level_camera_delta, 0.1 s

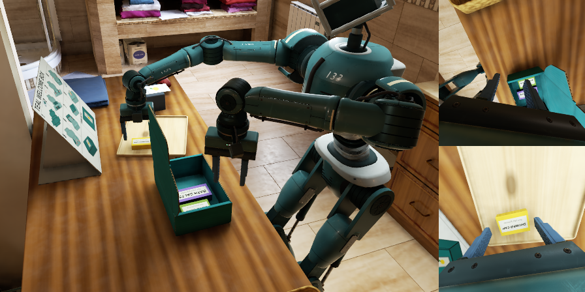R -263 729 1160, 1 100 0, 99 -1 17, 91. L 38 549 698, -1 100 0, -99 0 17, 50. Base. Camera 778, 1 55 83, 100 -3 0

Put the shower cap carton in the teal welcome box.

R499523500500500500500 L500500500 B500500500
